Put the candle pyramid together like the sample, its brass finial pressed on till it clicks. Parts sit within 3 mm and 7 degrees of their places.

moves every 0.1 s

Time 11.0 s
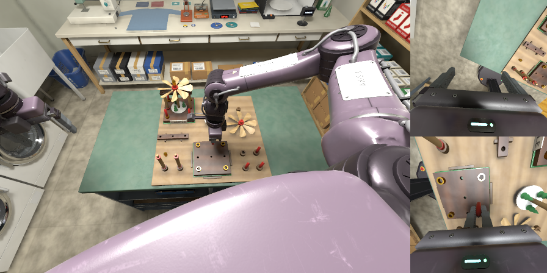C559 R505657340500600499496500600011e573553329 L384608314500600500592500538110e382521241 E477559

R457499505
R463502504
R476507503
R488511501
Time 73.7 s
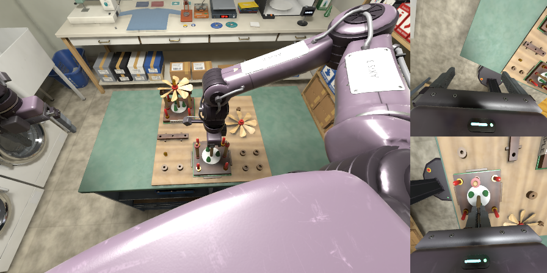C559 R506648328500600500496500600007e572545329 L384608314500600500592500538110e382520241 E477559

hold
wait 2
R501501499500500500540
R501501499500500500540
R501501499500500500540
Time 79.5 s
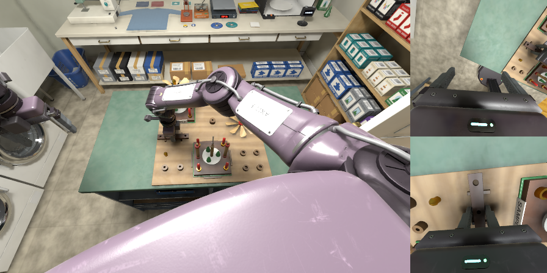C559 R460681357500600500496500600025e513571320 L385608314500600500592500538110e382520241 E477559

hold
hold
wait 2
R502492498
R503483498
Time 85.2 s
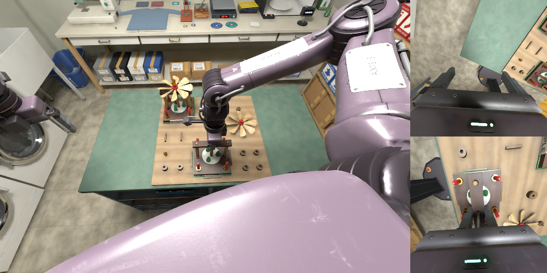C559 R506648328500600500496500600025e571542329 L384607314500600500592500538110e382520241 E477559

hold
R501501499500500500518
hold
hold
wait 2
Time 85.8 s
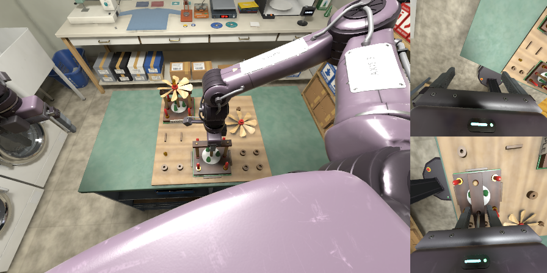C559 R506648328500600500496500600037e571543329 L384607314500600500592500538110e382520241 E477559

hold
hold
hold
hold
R501487499500500500497
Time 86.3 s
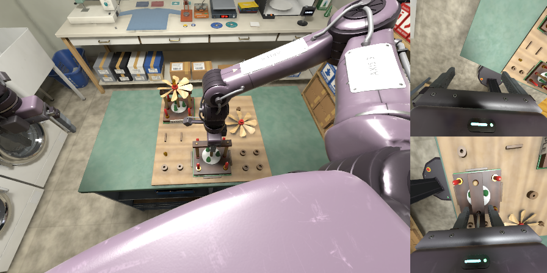C559 R506648328500600500496500600043e571543329 L384607314500600500592500538110e382520241 E477559

R501474499
R501462500e507481495
R502455501e509479494
R507458506e512482492
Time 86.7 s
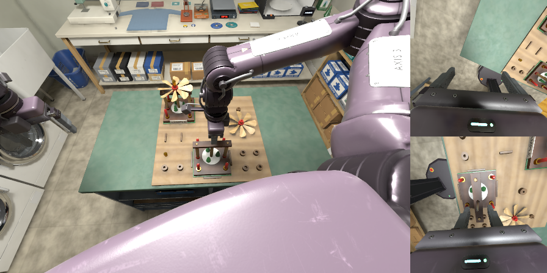C559 R507631329500600500496500600040e575536326 L384608314500600500592500538110e382521241 E477559

R513469513e514487491
R519490523500501500500e515499493
R525509530e515507495
R528522532e511511497
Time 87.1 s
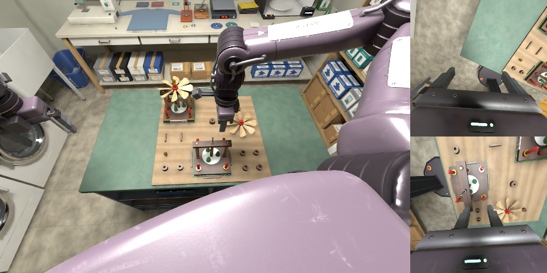C559 R516629340500600500497500600040e583534323 L384608314500600500592500538110e382521242 E477559

R528527532e509511498
R527528531
R526527530
R526527529501501500500
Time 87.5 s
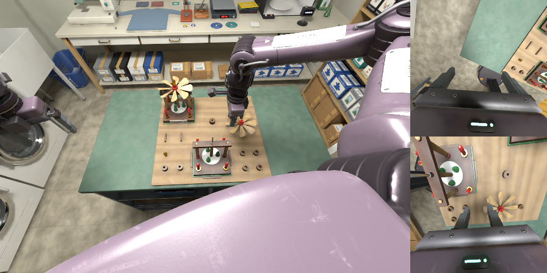C559 R528642354500600499497501600040e586540322 L384608314500600500592500538110e382520241 E477559

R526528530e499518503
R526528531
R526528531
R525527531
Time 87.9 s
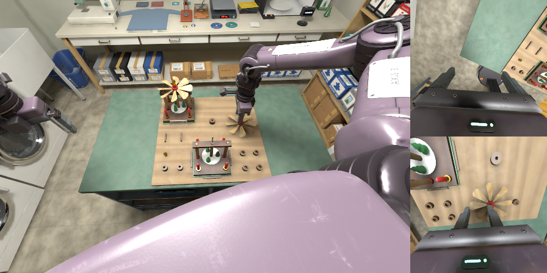C559 R539655368500600500498500600040e586547323 L384608314500600500592500538110e381521241 E477559

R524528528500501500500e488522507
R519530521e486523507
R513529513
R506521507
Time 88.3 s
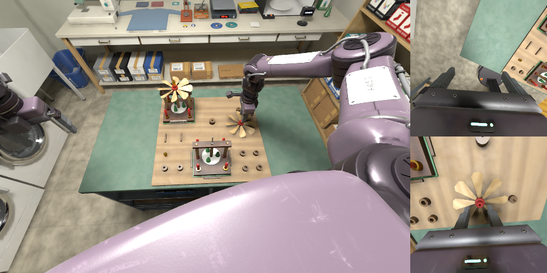C559 R547669377500600499499501600040e581555325 L384608314500600500592500538110e381521241 E477559

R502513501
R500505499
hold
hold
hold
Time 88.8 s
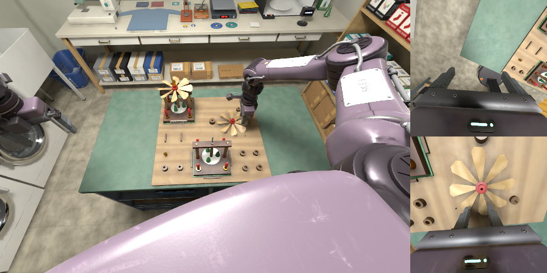C559 R547671378500600500499500600040e580557326 L384608314500600500592500538110e381521241 E477559

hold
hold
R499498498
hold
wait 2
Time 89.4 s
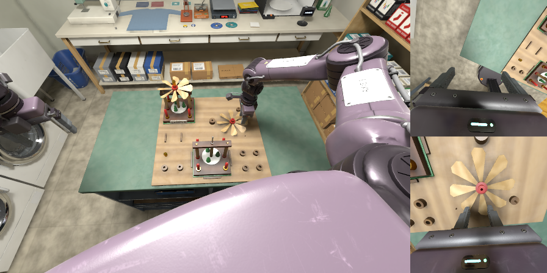C559 R547671377500600500499500600040e580557326 L384608314500600500592500538110e382521241 E477559

R492499500
R483499502
R478499503
R478499503
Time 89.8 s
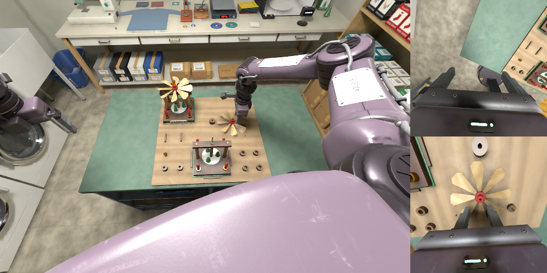C559 R541671379500600499499501600040e575558327 L384608314500600500592500538110e381521241 E477559

R483499502
R490499500
R496499499
hold
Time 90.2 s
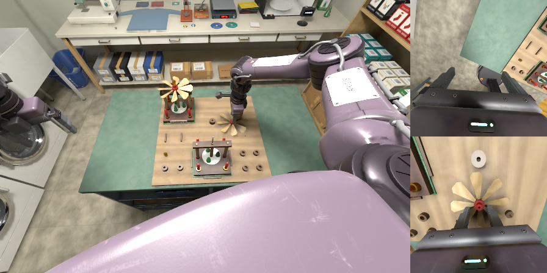C559 R536671380500600500499500600040e572559329 L384608314500600500592500538110e382521241 E477559

hold
R501499499500499500500
R500499499
hold
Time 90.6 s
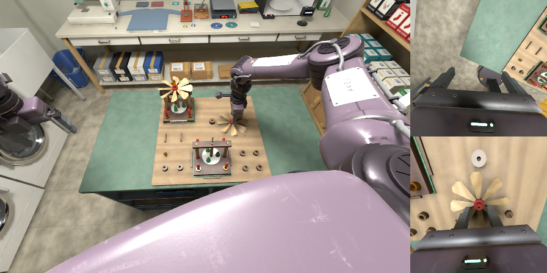C559 R536671380500600499498501600040e571559329 L384608314500600500592500538110e382521241 E477559

R500500498
R501507499
R502513499
R502513499
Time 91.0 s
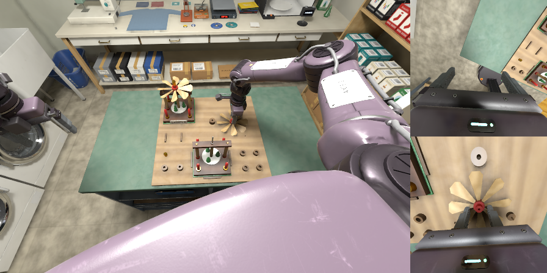C559 R536674380500600499498501600040e570561329 L384608314500600500592500538110e382521241 E477559

R501509499
R500504499501499500500
R500500499
hold
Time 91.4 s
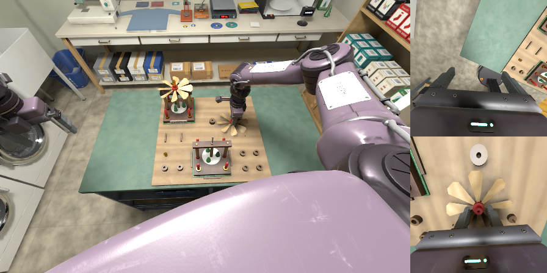C559 R536677380500600500497500600040e569562329 L384608314500600500592500538110e382521241 E477559

hold
R501499499500500500467
hold
R500499498
hold
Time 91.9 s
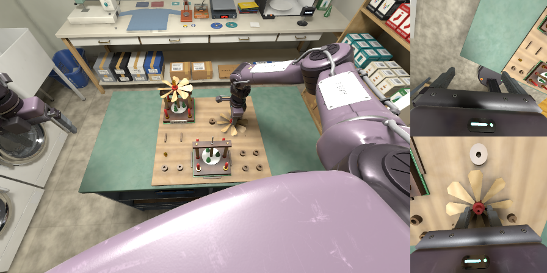C559 R536677380500600500497500600031e569562329 L384608314500600500592500538110e382521241 E477559

hold
hold
hold
hold
R500492499
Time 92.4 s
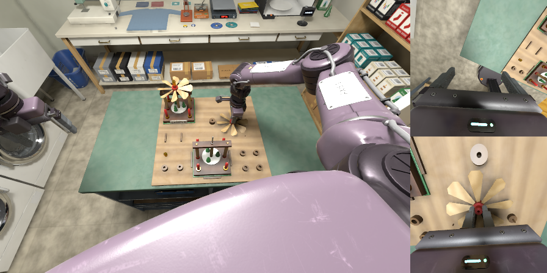C559 R536677380500600500497500600017e569562329 L384608314500600500592500538110e382521241 E477559

R500484499
R500472497e505483501
R499462494
R495454490
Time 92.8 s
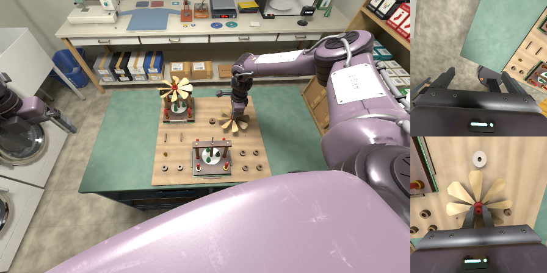C559 R536665379500600500497500600017e574554328 L384608314500600500592500538110e382520241 E477559

R492452484
R489453479
R486455474
R484459470e507482495
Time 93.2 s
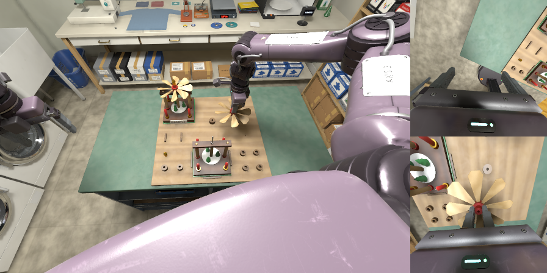C559 R531644371500600501497499600017e582546324 L384608314500600500592500538110e382520241 E477559

R482462467
R480465465
R479467463e498482498
R479471461e492475499
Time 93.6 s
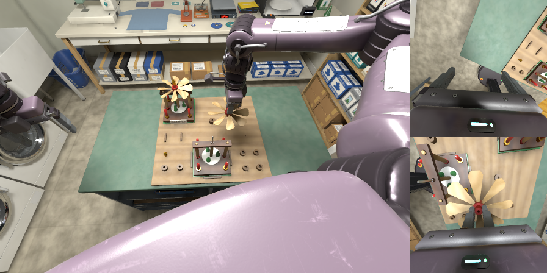C559 R522629356500600501497499600017e585538322 L384608314500600500592500538110e382520241 E477559

R477474459e491475499
R476478457e488478500
R477482458e485480501
R479489461499499500500e484487503
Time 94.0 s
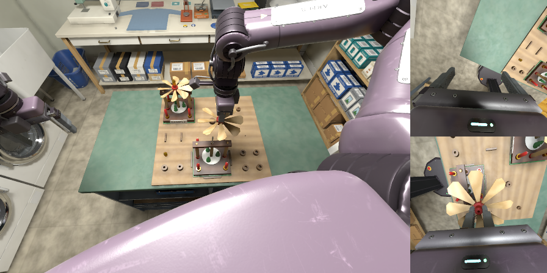C559 R512619338500600501497499600017e581528321 L384608314500600500592500538110e382520241 E477559

R482498466e484496506
R488507477e487500506
R494513489
R499512496
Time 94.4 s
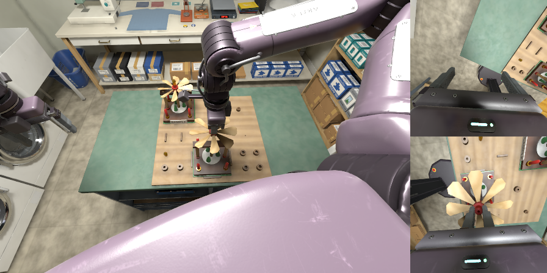C559 R506621328500600500496500600017e576527324 L384608314500600500592500538110e382520242 E477559

R501506499
R501502499
hold
hold
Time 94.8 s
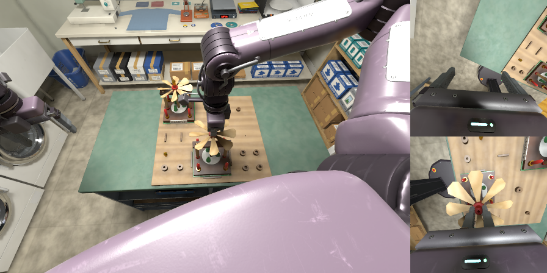C559 R506623328500600500496500600017e575528324 L384608314500600500592500538110e382520241 E477559

hold
hold
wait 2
R502500499
hold
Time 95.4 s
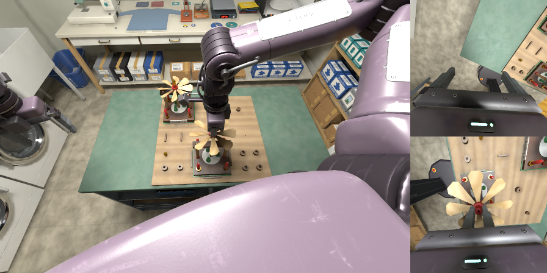C559 R506623328500600500496500600017e575528324 L384608314500600500592500538110e382520241 E477559

hold
hold
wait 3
R500503499
R501506499
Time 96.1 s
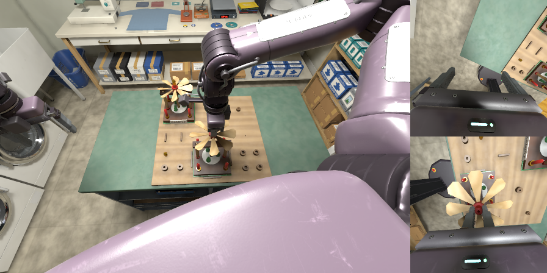C559 R506624328500600500496500600017e575528324 L384608314500600500592500538110e382520241 E477559

R501507500
R501506500
R501504499
hold
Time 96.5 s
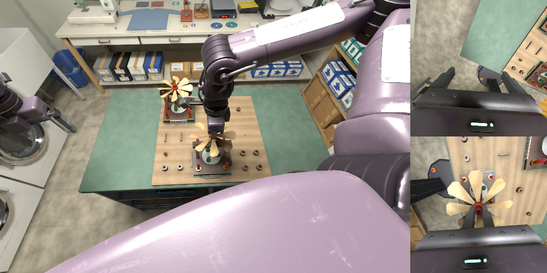C559 R506627328500600500496500600017e575530325 L384608314500600500592500538110e382520241 E477559

hold
hold
R500506498
R500514499
R501517499
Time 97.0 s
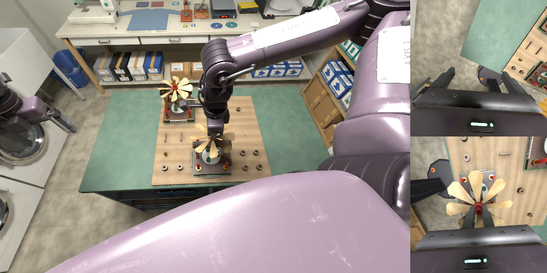C559 R506630328500600500496500600017e574531326 L384608314500600500592500538110e382520241 E477559

R502517499
R501514499
R501511499
hold
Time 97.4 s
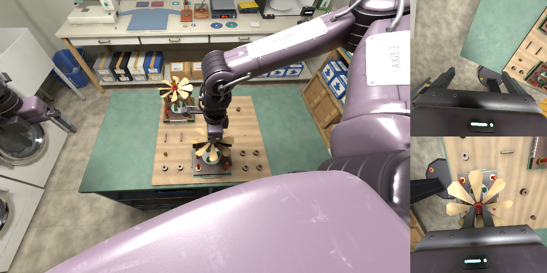C559 R506636328500600500496500600017e573535327 L384608314500600500592500538110e382520241 E477559

R501501499
hold
hold
R500500499500500500521
hold
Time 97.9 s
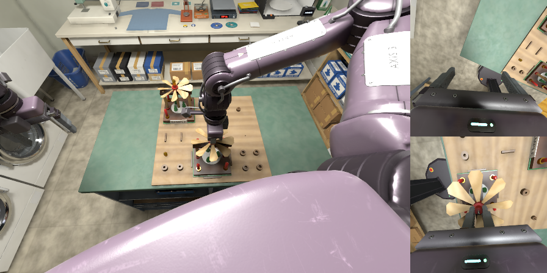C559 R506637328500600500496500600017e573535327 L384608314500600500592500538110e382520241 E477559

R501500499
hold
R501499499
hold
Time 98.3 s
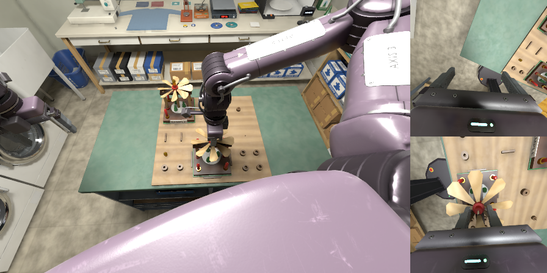C559 R506637328500600500496500600038e573535327 L384608314500600500592500538110e382520241 E477559

hold
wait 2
R500486499
R497474499e500487497
R487476500e488486500
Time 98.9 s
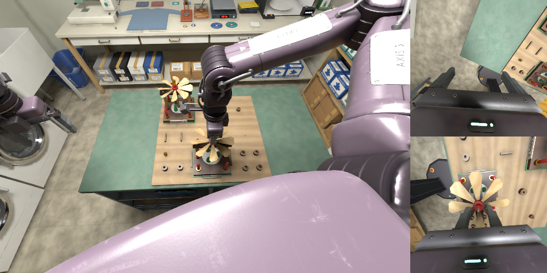C559 R505631328500600500496500600038e573532326 L384608314500600500592500538110e382520241 E477559

R474486501e472490505
R461500502
R452511503
R451518503
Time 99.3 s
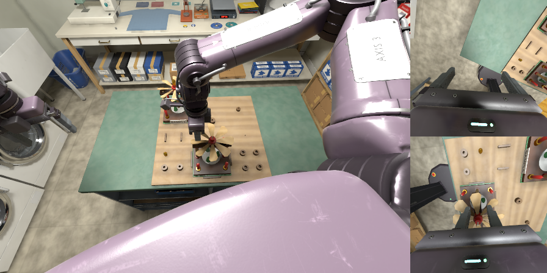C559 R489630330500600499496501600038e557531330 L384608314500600500592500538110e382520242 E477559

R452521503
R455524503
R458527502e451518497
R460531502501500501500
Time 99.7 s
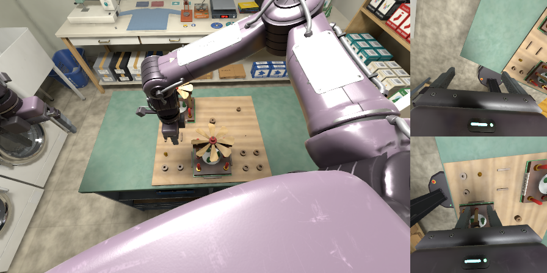C559 R471640331501600499496501600038e535538330 L385608314500600500592500538110e382520241 E477559

R463534503
R469539503
R476544503
R487544502
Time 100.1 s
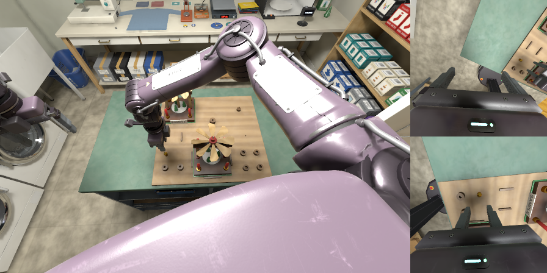C559 R454659333501600499496501600038e518551326 L385608314500600500592500538110e383520241 E477559

R494540501e481528489
R499528500e488517491
R502516500
R503507500
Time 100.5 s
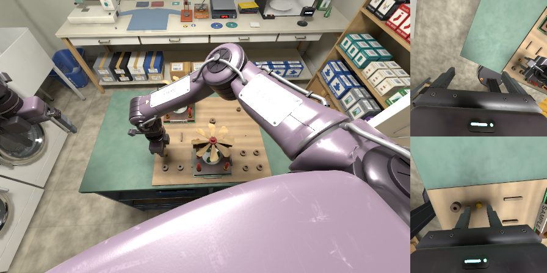C559 R452672333500600500496500600038e513560323 L385608314500600500592500538110e382520241 E477559

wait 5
R502499500
hold
hold
R502499499
hold
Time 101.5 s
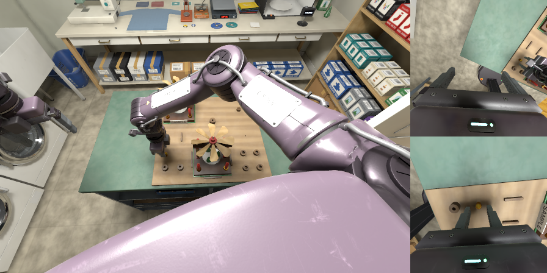C559 R452673333500600500496500600038e513560323 L385608314500600500592500538110e382520241 E477559

R503505499
R504515499
R504520498
R503517499
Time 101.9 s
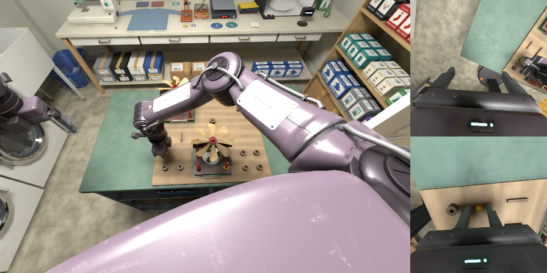C559 R453678333500600500496500600038e512564322 L385608314500600500592500538110e382520241 E477559

R502510499
hold
hold
hold
R502499500500500500462
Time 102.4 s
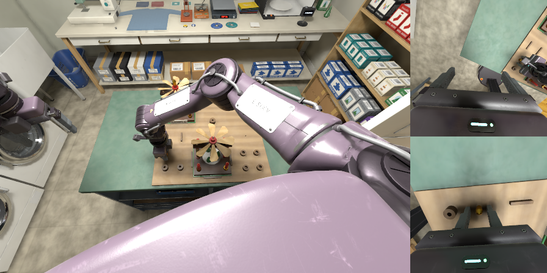C559 R453681333500600500496500600038e512566321 L385608314500600500592500538110e382520241 E477559

hold
hold
hold
hold
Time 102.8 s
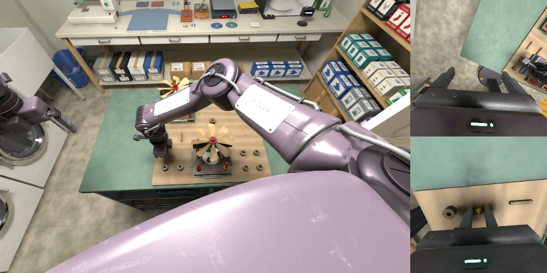C559 R453681333500600500496500600018e512566321 L385608314500600500592500538110e382520241 E477559

hold
hold
hold
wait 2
R501492499
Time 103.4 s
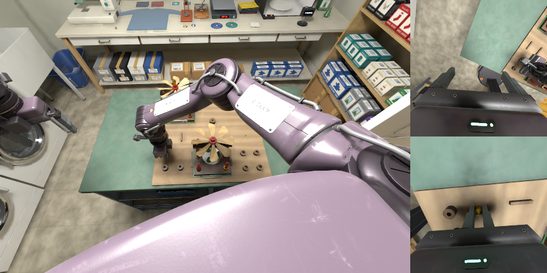C559 R453681333500600500496500600016e512566321 L385608314500600500592500538110e382520241 E477559

R502484499
R504472499
R506461499
R512453499e517468511
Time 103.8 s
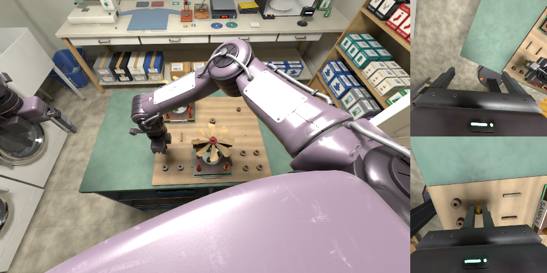C559 R454667333500600500496500600016e516558325 L385608314500600500592500538110e382520241 E477559

R519451498e522465511
R527453497e529468511
R533457496e535472510
R538462496e537473507
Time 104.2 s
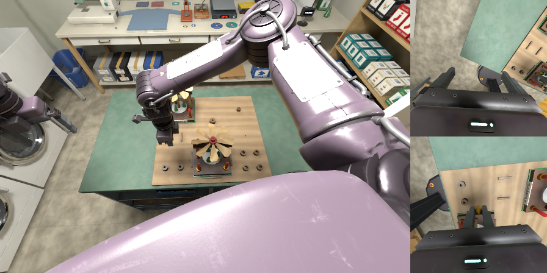C559 R466647332500600500496500600016e530543330 L385608314500600500592500538110e382520241 E477559

R542465496
R544468496
R546470496
R547472495
